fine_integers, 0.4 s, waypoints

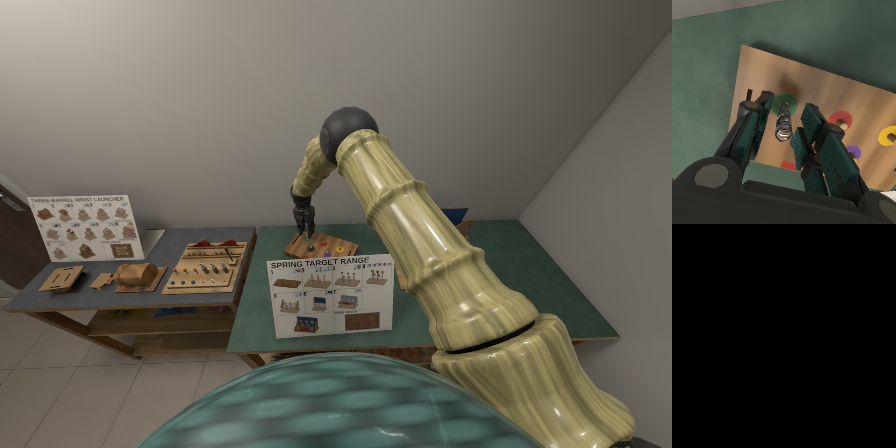R 859 76 889, 1 0 -100, -45 -89 0, 34. Base. Camera 131 -6 1665, 70 -5 -71, -8 -100 0
85875,7566,88902,-30529,7336,-87,3409,0,0,0

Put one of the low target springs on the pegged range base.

85900,7548,89908,-30520,7339,-79,3390,-5,0,-3
